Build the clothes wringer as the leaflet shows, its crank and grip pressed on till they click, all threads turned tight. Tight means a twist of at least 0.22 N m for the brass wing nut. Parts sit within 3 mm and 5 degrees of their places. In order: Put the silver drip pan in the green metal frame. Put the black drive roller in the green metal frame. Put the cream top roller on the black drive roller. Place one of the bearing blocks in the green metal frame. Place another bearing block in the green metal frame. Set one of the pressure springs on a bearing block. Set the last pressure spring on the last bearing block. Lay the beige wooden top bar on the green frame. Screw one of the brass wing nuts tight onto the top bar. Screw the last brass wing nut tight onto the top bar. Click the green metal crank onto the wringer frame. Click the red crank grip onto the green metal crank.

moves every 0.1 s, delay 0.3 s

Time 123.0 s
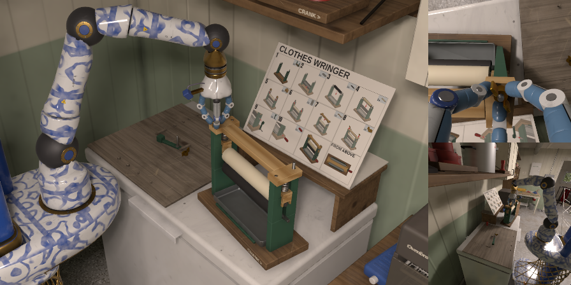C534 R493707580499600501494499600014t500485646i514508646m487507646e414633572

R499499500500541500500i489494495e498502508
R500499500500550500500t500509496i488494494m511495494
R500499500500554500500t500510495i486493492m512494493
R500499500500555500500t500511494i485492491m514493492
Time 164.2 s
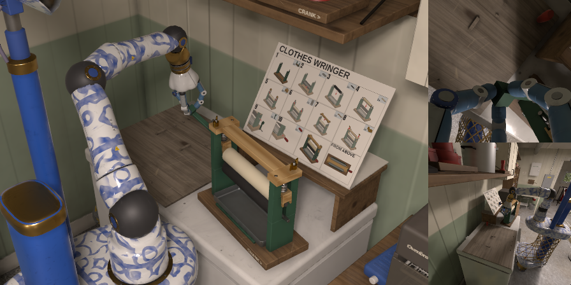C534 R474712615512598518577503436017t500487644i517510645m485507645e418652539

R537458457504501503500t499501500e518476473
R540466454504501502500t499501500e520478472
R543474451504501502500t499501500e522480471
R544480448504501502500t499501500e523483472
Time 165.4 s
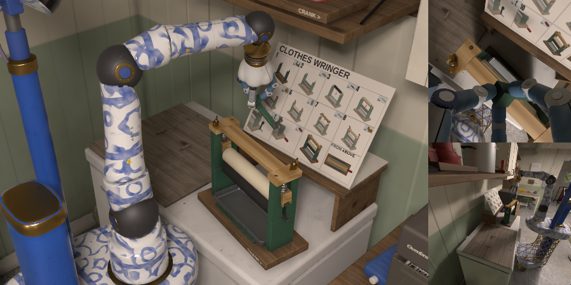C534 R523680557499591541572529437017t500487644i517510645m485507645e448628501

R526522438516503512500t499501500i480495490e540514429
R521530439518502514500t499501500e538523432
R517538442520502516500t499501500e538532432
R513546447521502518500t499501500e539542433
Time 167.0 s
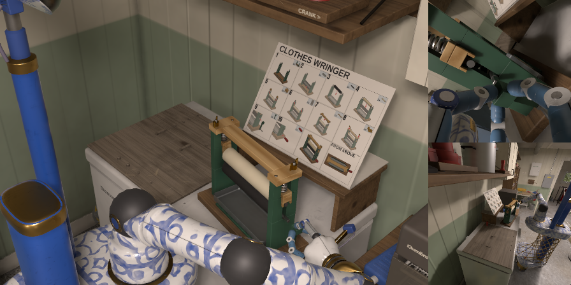C534 R546747511459511590514599494015t500489643i517509645m485506645e508694430

R499498500500500499500
R497496502498497495500i483494492
R495494505496494491500
R495493507495492490500m518495491
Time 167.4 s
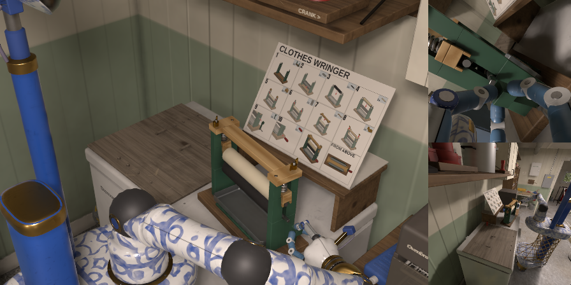C534 R546747511460512591515599494015t500489643i517509645m485506645e508694429

R495494507495493491500
R497496504497495494500
R499498501499498498500t500505498
hold
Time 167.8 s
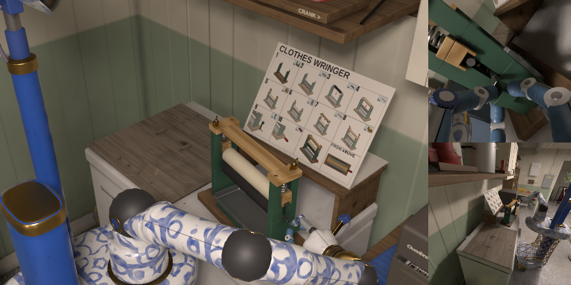C534 R544745513454523586528595490015t500489643i517509645m485506645e509688432

Ri483495491m518495490
R499500501500500499500
R498500501499501496500
R498500501498502493500
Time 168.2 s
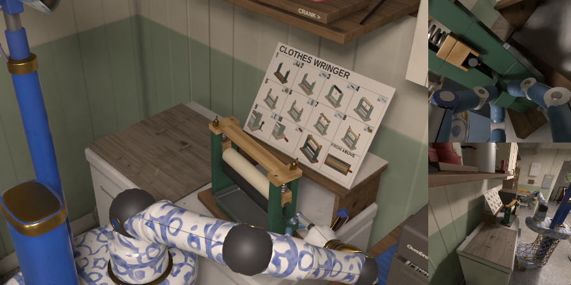C534 R543745513453524585530595490015t500489643i517509645m485506645e509687433

R498500501498501494500i483494491m519496490
hold
hold
Rt500504498
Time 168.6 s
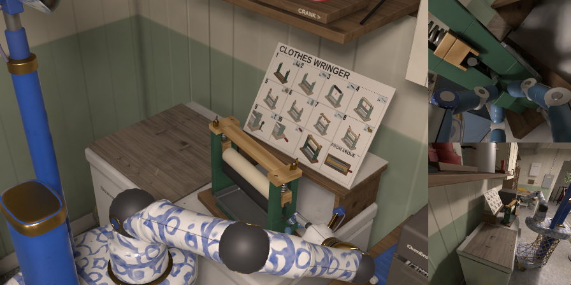C534 R543745514456529585537592487015t500489643i517510645m485506645e507684432

Ri482495491
R500499500
R499499501m520496490
R498499503502500500500
R497499504502499500500i482494491
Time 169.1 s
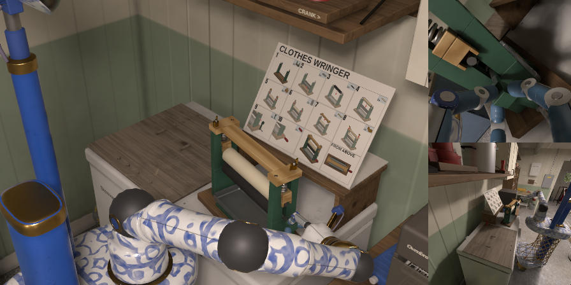C534 R543745514456530585537592487015t500489643i517510645m485506645e507684432

R497499505t500503498
R497499506
R496499507m520497490
R495499508t500502499i483493491
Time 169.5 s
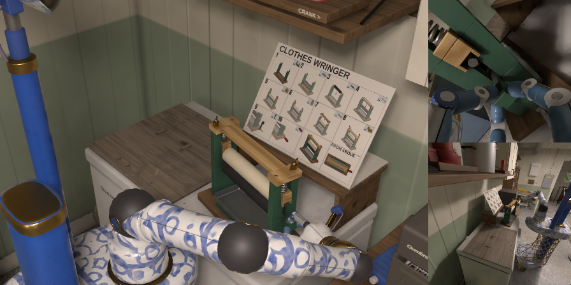C534 R542745515455528585537592489015t500489643i517510645m485506645e507684432

R494500509m521497489
R496500505i482493491
R497500505
R496500506i482495491
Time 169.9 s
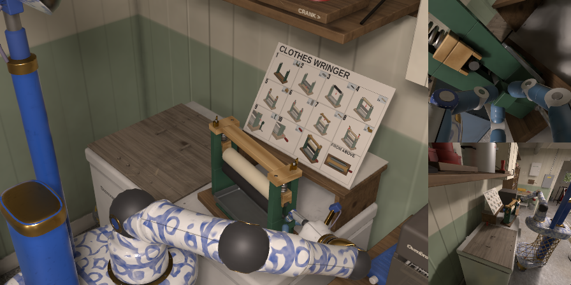C534 R541745517455528585537592489015t500489643i517510645m485506645e507684432

R496500506m520497490
R496500506t500502499
R496500506m519497491
R496500506
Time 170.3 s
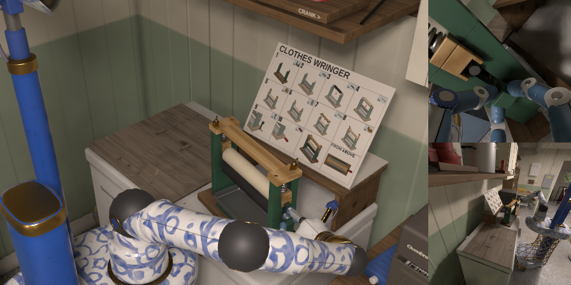C534 R540745518455528585537592489015t500489643i517509644m486507644e507683432

Rt500502500
R499500501i481495492
hold
R499500502i481495491
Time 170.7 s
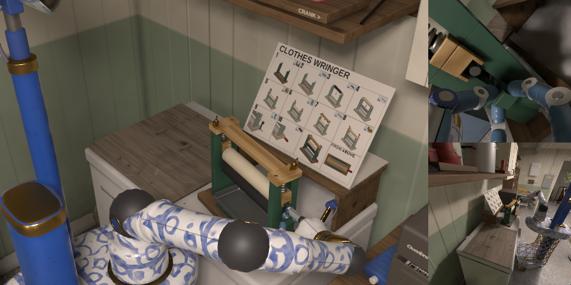C534 R540745518456529585537592488015t500489643i518510644m486507644e507683432

Ri480495491m520497490
Ri480495490
Rm519497490
R499501502t500501499i480495491
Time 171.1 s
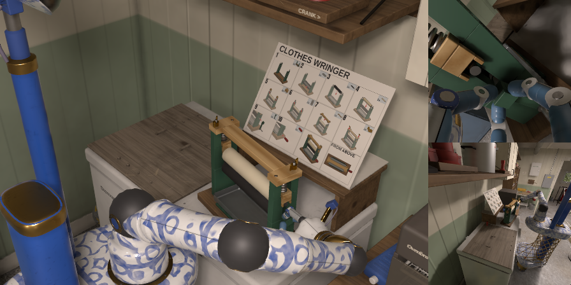C534 R540745518455528585537592489015t500489643i517510644m486507644e507683432

R500501500i481495491
R501500499
R501500498m520497490
R501500498i479495490
R501500498
R501500498i480495490
hold
Ri480496490
Rt500501500i488496495m512497495
R500500499t500501500i498499499m502500499
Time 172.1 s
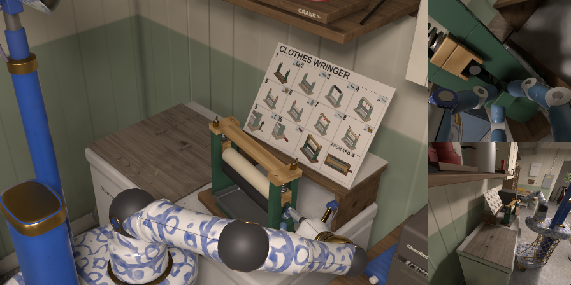C534 R540745518455528585537592489017t500488644i519509645m485506645e507684432

R500500500t500499500i501500500m500501500
Rt500499500i501501500m499501500
R501500499t500498500i501502500m499502500
R502500496t500497500i501502500m498502500
R504499493t500490501i506504500m494505500
R506498489t500489502i506504501m493505501
R509497485t500490502
R510496482i502502501m497503501
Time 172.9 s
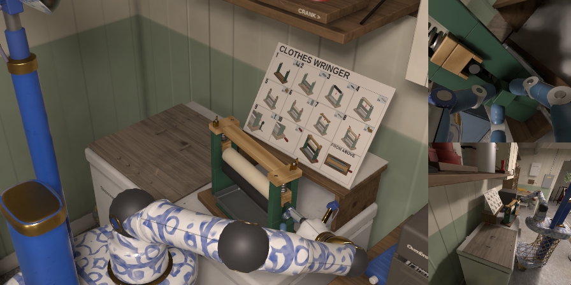C534 R540745517455528585537592489023t500485644i521511645m482508645e507684432

R511493480500500499500t500497501i499500501
R509485478499501496500
R507470481498501491500
R504450489497501484500
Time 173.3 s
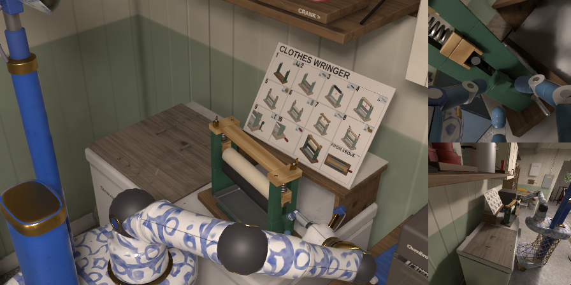C534 R544744510455529585537592489039t500474646i526515646m476513646e506685431

R503434499495501478500e466443507
R499425508493501474500
R495424516491500472500
R491429525491499472500
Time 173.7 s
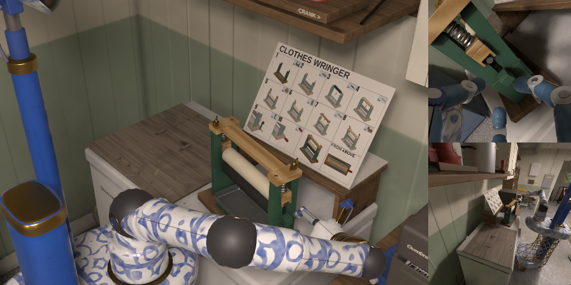C534 R548728504463539584553584485039t500473646i524514646m476514646e496669431

R487438534490498473500
R482450544489497474500
R477463554489496476500
R474477561489495479500
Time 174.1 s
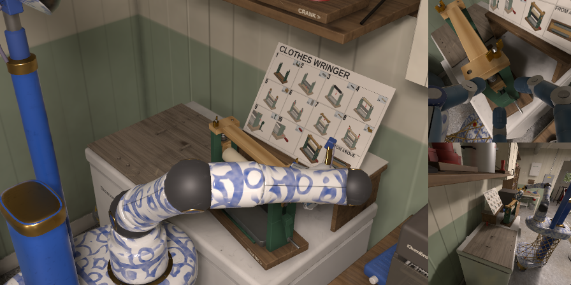C534 R545699511483561578581553475039t500473646i524514646m476514646e476644442

R474488564489495482500
R475497565490496484500
R475503566491496486500
R476508567492496487500
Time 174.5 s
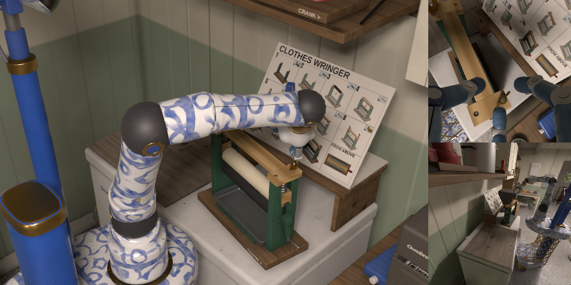C534 R536686534503576565595519474039t500473646i524514646m476514646e459630462

R477512569492496488500
R478514569492496488500
R479517569491496489500
R480521568491496489500
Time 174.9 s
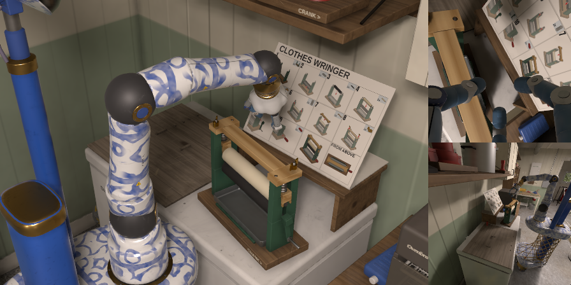C534 R526688561516583554598495479039t500473646i524514646m476514646e454627478

R480524568491496489500
R479527567491496489500e485514567
R479532565491496490500e481521569
R479536563492496491500
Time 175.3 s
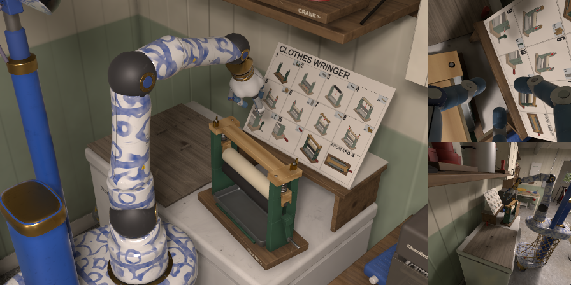C534 R518697589526587543596478486039t500473646i524514646m476514646e452628503

R480540560492496491500
R481544557491496491500
R485549555491496492500
R494553551491496492500
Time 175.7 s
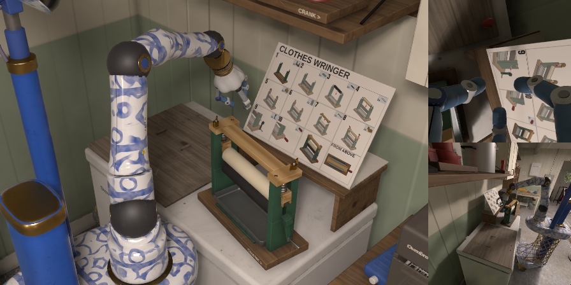C534 R509712615535588532593464496039t500473646i524514646m476514646e445639532

R505555544491496492500
R516555535491496492500
R524551525492496493500
R526541515494497495500
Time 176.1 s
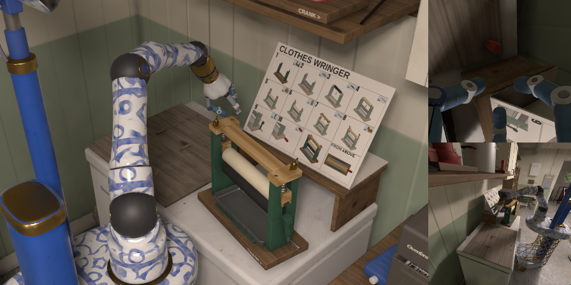C534 R505734636544588520589454507039t500473647i524514646m476514646e444663556

R522527507497498497500
R512511503499498498500
R503501502
hold
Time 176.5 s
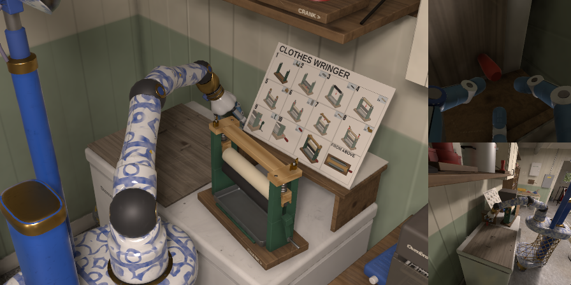C534 R515755645550586511585449516039t500473647i524514646m476514646e452684566

hold
hold
hold
R500498500
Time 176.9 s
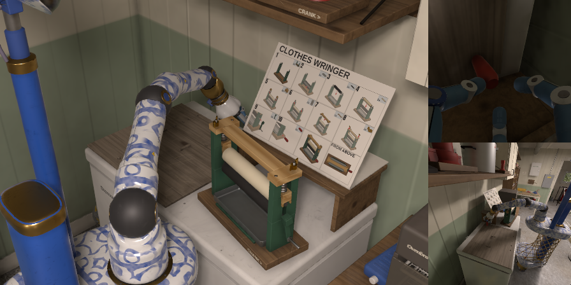C534 R517757645551586512584448517039t500473647i524514646m476514646e453685566

hold
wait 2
R500507499
R499515499499500500500
R499519500
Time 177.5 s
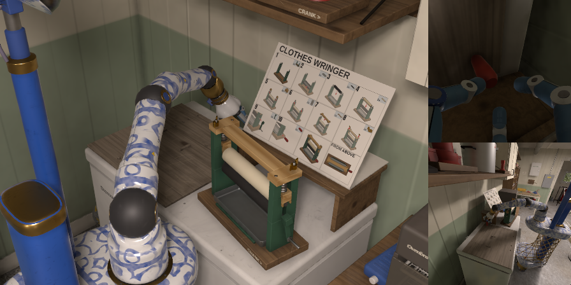C534 R517756645551585512584448517039t500473646i524514646m476514646e453684566

R499519500
R500515499
R500511499
R500506500
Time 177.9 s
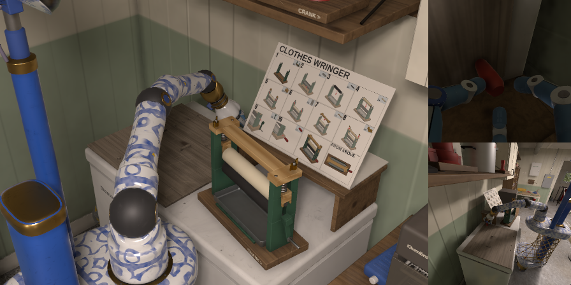C534 R517762645551586511584448517039t500473647i524514646m476514646e453688567

hold
hold
hold
hold
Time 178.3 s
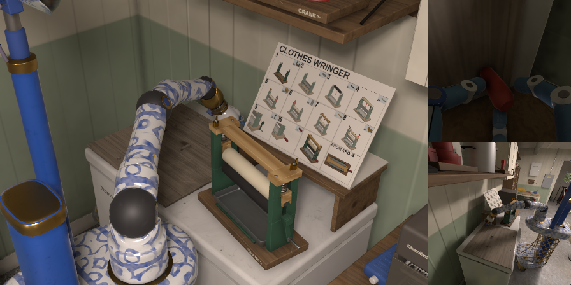C534 R516766645551586511584448517039t500473646i524514646m476514646e453690568

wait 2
R500500499
hold
R500500500
hold
Rt500503500i498499500m502499500
Rt500505500i496498500m504498500
hold
